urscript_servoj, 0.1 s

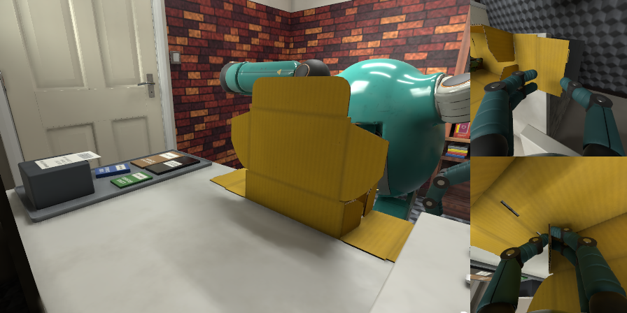R joints 128 37 -78 93 77 -97 23, 565 -1 30, 34 -17 -92, 50 87 2, 0, tips 0 -6 144, 12 9 147, -12 7 145. L joints 98 91 -56 90 122 -84 -65, 541 310 56, 0 -47 -88, -1 88 -47, 35, tips 0 27 146, 12 -26 146, -12 -26 146. Torso joints 297. Base. Camera 967 332 252, -65 -70 -30, -73 68 -2
servoj([2.2336, 0.6451, -1.3666, 1.6157, 1.3454, -1.6895, 0.3944]) # right
rq_move(255) # right
set_thumb([0.000, -0.006, 0.144]) # right
set_index([0.012, 0.009, 0.147]) # right
set_middle([-0.012, 0.007, 0.145]) # right
servoj([1.7076, 1.5887, -0.9717, 1.5664, 2.1352, -1.4594, -1.1389]) # left
rq_move(183) # left
set_thumb([0.000, 0.027, 0.146]) # left
set_index([0.012, -0.026, 0.146]) # left
set_middle([-0.012, -0.026, 0.146]) # left
set_torso([0.297])
set_base([0.000, 0.000, 0.0000])

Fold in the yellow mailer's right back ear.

servoj([2.2267, 0.6400, -1.3692, 1.6048, 1.3519, -1.6851, 0.3871]) # right
set_thumb([0.000, 0.016, 0.132]) # right
set_index([0.012, -0.015, 0.134]) # right
set_middle([-0.012, -0.009, 0.138]) # right
servoj([1.7095, 1.5834, -0.9749, 1.5671, 2.1213, -1.4611, -1.1333]) # left
set_thumb([0.000, 0.027, 0.145]) # left
set_index([0.012, -0.025, 0.147]) # left
set_middle([-0.012, -0.025, 0.147]) # left
set_base([0.000, 0.000, -0.0002])
